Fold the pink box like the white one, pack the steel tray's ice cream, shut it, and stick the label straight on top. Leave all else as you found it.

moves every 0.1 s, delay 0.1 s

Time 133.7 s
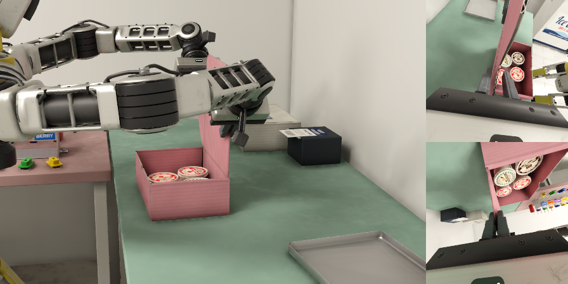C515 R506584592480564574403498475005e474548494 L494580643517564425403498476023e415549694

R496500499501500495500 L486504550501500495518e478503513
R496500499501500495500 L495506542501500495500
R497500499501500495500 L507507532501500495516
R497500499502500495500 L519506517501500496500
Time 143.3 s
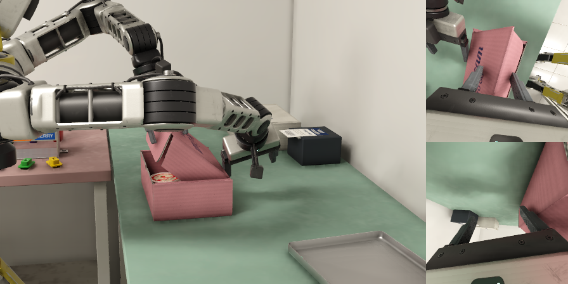C515 R520608611504568573405526481095e481552511 L476590599529594480406524477057e428529674

L495517503504503485500
L495517502503501484500
L495515500503500486500
L494513500502500489500
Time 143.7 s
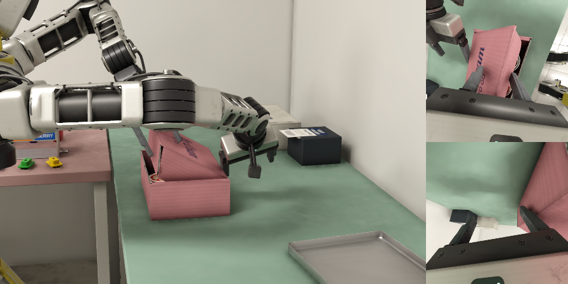C515 R519608611504568573405526481095e481552511 L474596600548586483413545481057e427529675

L494511499501501498500
L496509499499500508500
L496509499497500515500
L496509499496500518500e502507502
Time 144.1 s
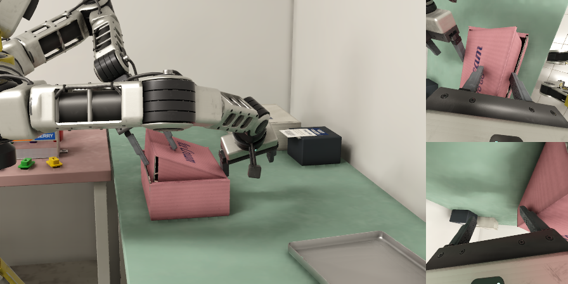C515 R519608611504568573405526481095e481552511 L471600600546587483412543481058e428530675

L497510499496500520500e504509501
L497510499496500520500e506513500
L498509499496500519500e507516499
L498508499496500518500e508517498
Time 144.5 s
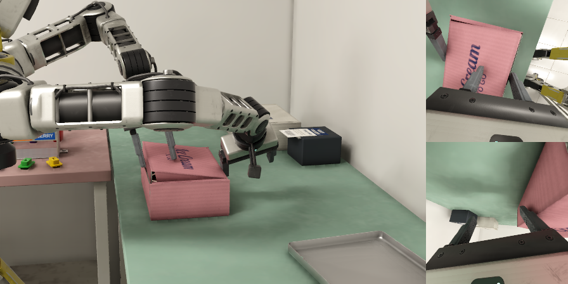C515 R519608611503568573405525481095e481552511 L470604599520595478403516479057e429534675

L499507499497501512500e506512498
L499507500499501506500
L500505500
hold
